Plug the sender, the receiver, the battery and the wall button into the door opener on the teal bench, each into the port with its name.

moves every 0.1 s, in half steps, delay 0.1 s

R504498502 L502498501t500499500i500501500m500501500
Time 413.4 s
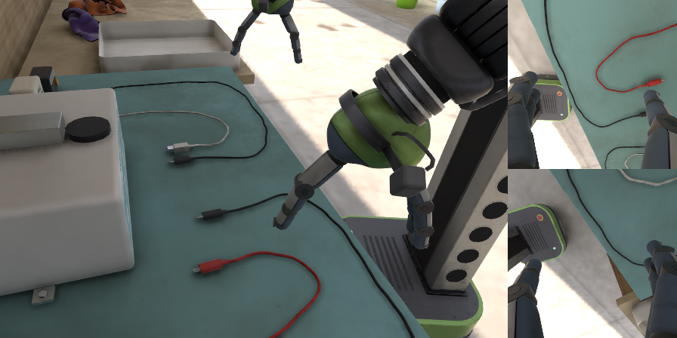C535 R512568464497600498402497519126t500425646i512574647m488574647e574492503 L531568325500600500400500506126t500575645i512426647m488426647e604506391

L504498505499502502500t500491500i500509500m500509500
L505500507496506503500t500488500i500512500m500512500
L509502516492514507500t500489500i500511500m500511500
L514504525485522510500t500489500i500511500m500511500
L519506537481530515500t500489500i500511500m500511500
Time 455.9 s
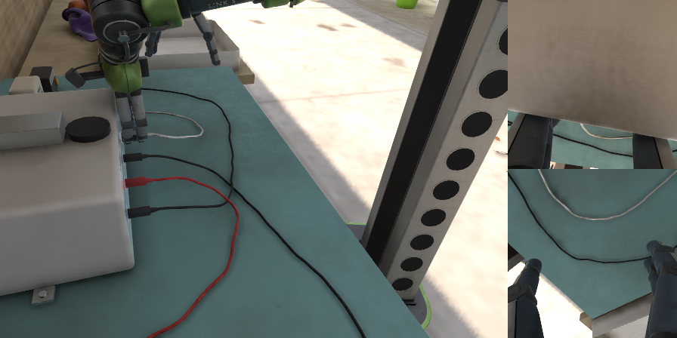C535 R466567453497600498402497519126t500425646i512574647m488574647e527492492 L451586397502600498457503590009t500513644i512488646m488486646e537502398

hold
hold
hold
L485494494499500502500
L494494499
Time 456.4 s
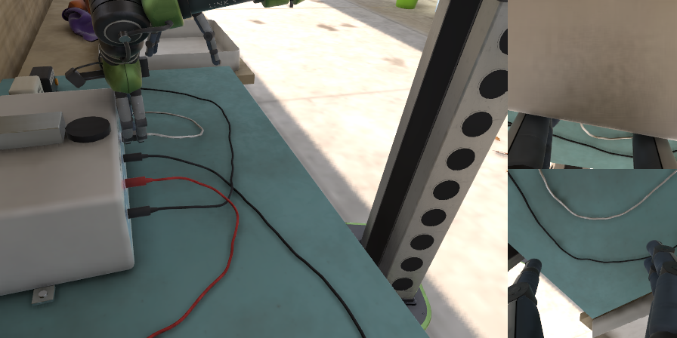C535 R466567453497600498402497519126t500425646i512574647m488574647e526491492 L450586397501600498457502590009t500513644i512487646m488485646e537502398

L502496501500500500500
L507496504
hold
hold
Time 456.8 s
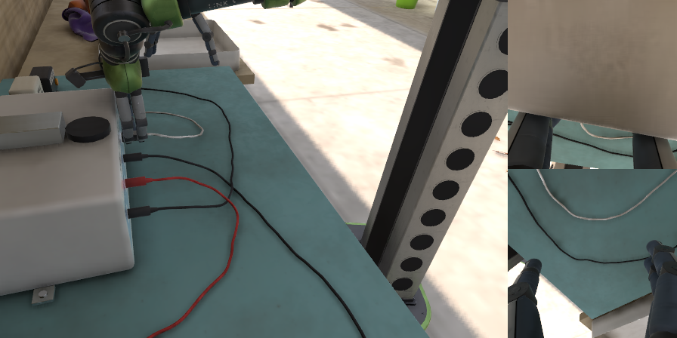C535 R465568453497600498402498519126t500425646i512574647m488574647e526492492 L451586398502600498457503590009t500513644i512487646m488486646e539503398

L505496503
hold
hold
hold
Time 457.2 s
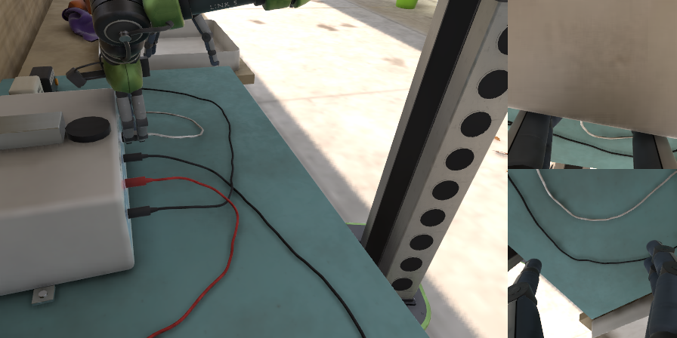C535 R465568453497600498402498519126t500425646i512574647m488574647e527492492 L451586398501600498456503590009t500513644i512487646m488486646e539503398

L504498502t500486493i500512495m500512495
Lt500499500i500501500m500501500
Lt500501500i500499500m500499500
L504496502t500502500i500497500m500498500
Lt500503500i500497500m500497500
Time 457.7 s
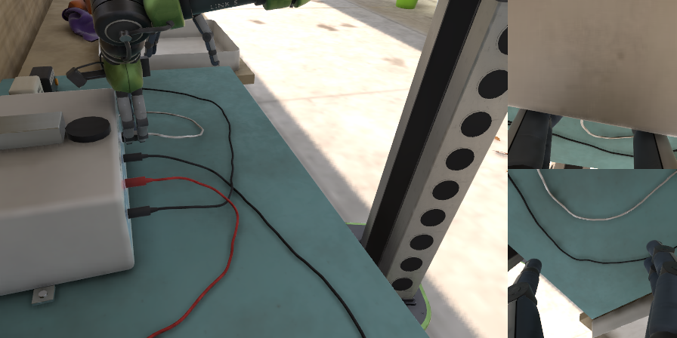C535 R465568453497600498402498519126t500425646i512574647m488574647e527492492 L451586398501600498457502590013t500515644i512486646m488484647e539503398

Lt500508500i500491500m500492500
L504490502t500518501i500483500m500484500
L505484503t500524501i500477500m500478500
L515470506496502512500t500518501
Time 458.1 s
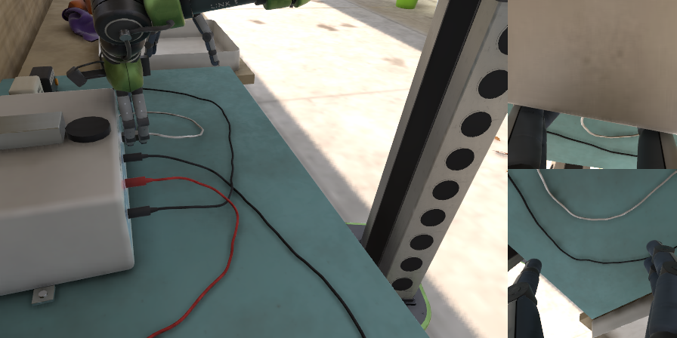C535 R465568453497600498402498519126t500425646i512574647m488574647e527492492 L451585398501600498457502590045t500532645i512470647m488470647e540503398

L528460511492504523500
L542454515488506535500
L553454519485506540500m500498500
L559458520485506542500t500501500i500499500
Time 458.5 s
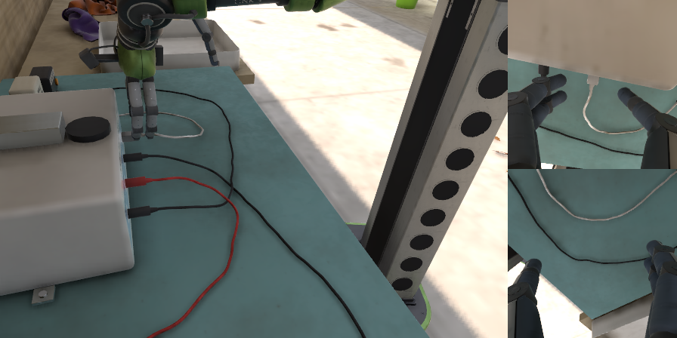C535 R465568453497600498402498519126t500425646i512574647m488574647e527492492 L456579399486599493459501591064t500541646i512460646m488460647e555509402

L562462520485506542500
L564468521485508542500
L564472521485508542500
L567476522485508542500
